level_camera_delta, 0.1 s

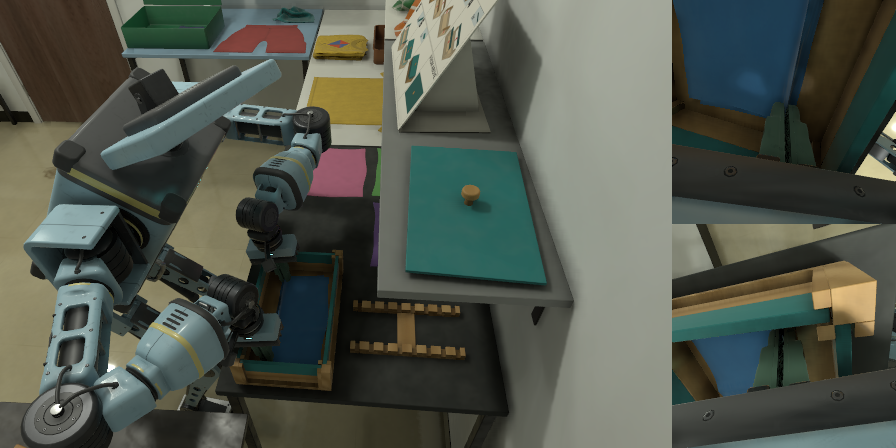R -170 878 506, 17 99 -1, -98 17 9, 2. L -149 879 725, 19 98 -2, -98 19 9, 2. Base. Camera 910, -2 70 72, 100 3 0

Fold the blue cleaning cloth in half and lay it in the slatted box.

R498499499499500502498 L497499500501500502499
